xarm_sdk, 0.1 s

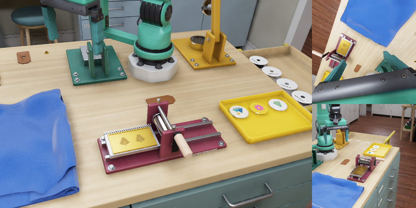R 381 -3 263, 0 0 -100, 0 -100 0, 110. Camera 820 401 549, -72 -33 -61, -46 89 6
arm.set_servo_cartesian([380.6, -2.8, 263.4, 180.0, 0.0, 0.0])
arm.set_gripper_position(850)

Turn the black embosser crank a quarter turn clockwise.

pass
